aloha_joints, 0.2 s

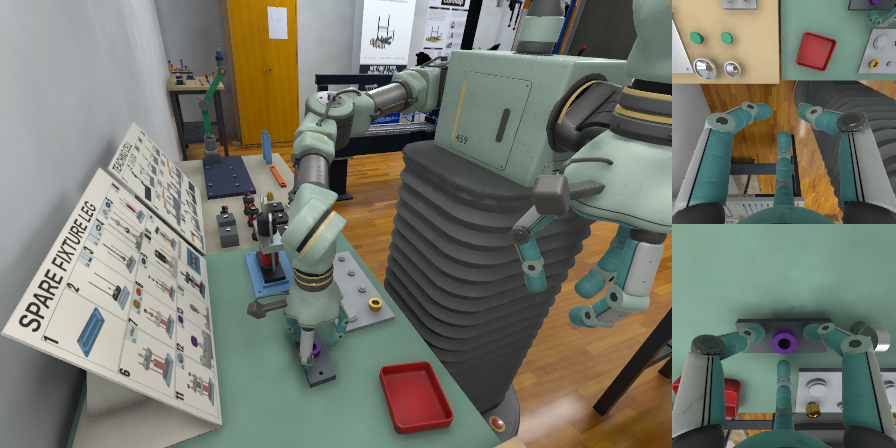R joints 84 -13 -110 58 -110 84 -12, 505 133 30, 0 0 -100, -51 -86 0, 51, tips 0 -34 147, 29 17 147, -29 16 147. L joints 137 75 -115 127 -111 123 -51, 328 367 302, -1 -1 -100, 49 -87 0, 36, tips 0 26 146, 22 -13 147, -22 -13 147. Torso joints 360. Base. Camera 630 490 505, -35 -79 -51, -92 38 4
[2.388, 1.302, -2.007, 2.222, -1.934, 2.147, -0.894, 0.25, 0.000, 0.026, 0.146, 0.022, -0.013, 0.147, -0.022, -0.013, 0.147, 1.466, -0.221, -1.921, 1.018, -1.913, 1.464, -0.212, 0.36, 0.000, -0.034, 0.147, 0.029, 0.017, 0.147, -0.029, 0.016, 0.147, 0.360, 0.000, 0.000, 0.000]

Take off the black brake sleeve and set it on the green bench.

[2.388, 1.302, -2.007, 2.223, -1.934, 2.147, -0.894, 0.25, 0.000, 0.026, 0.146, 0.022, -0.013, 0.147, -0.023, -0.013, 0.147, 1.466, -0.221, -1.921, 1.018, -1.913, 1.464, -0.212, 0.38, 0.000, -0.035, 0.147, 0.030, 0.017, 0.147, -0.030, 0.017, 0.146, 0.360, 0.000, 0.000, 0.000]
